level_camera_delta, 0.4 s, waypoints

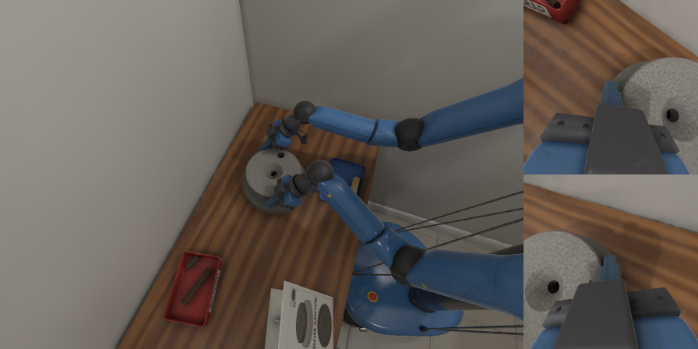R -53 761 544, -66 74 -9, -15 -1 99, 0. L -30 766 323, -66 75 -7, -8 1 100, 0. Base. Camera 861, -7 87 49, 100 8 0

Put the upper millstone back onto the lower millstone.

R501513481497500500500 L501509516503499501501 B500500500
